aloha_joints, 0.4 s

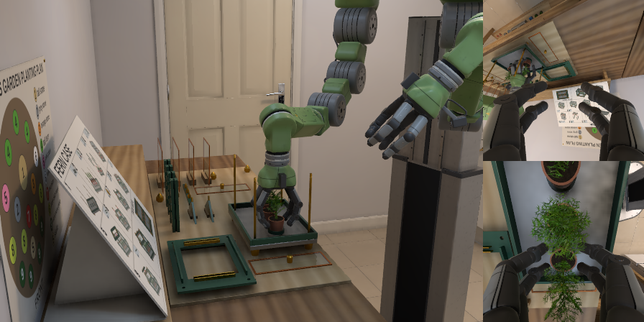R joints -29 21 29 49 138 123 2, 539 56 75, 0 0 -100, -96 26 0, 44, tips 19 -30 147, 18 30 146, -18 30 146, -18 -30 147. L joints 41 -13 81 61 109 -153 -82, 500 353 335, 50 -41 -76, 64 77 0, 52, tips 18 34 147, 18 -33 146, -18 -33 146, -18 34 146. Torso joints 844. Base. Camera 1162 1003 550, -46 -84 -27, -87 48 -1
[0.722, -0.220, 1.422, 1.072, 1.895, -2.665, -1.436, 0.41, 0.018, 0.034, 0.147, 0.018, -0.033, 0.146, -0.018, -0.033, 0.146, -0.018, 0.034, 0.146, -0.504, 0.372, 0.510, 0.848, 2.400, 2.142, 0.029, 0.35, 0.019, -0.030, 0.147, 0.018, 0.030, 0.146, -0.018, 0.030, 0.146, -0.018, -0.030, 0.147, 0.844, 0.000, 0.000, 0.000]

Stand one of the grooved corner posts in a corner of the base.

[0.722, -0.220, 1.422, 1.072, 1.895, -2.665, -1.436, 0.41, 0.018, 0.034, 0.146, 0.018, -0.034, 0.146, -0.018, -0.034, 0.146, -0.018, 0.034, 0.146, -0.497, 0.345, 0.701, 0.836, 2.229, 2.396, -0.136, 0.35, 0.019, -0.030, 0.147, 0.018, 0.030, 0.146, -0.018, 0.031, 0.146, -0.018, -0.030, 0.147, 0.844, 0.000, 0.000, 0.000]
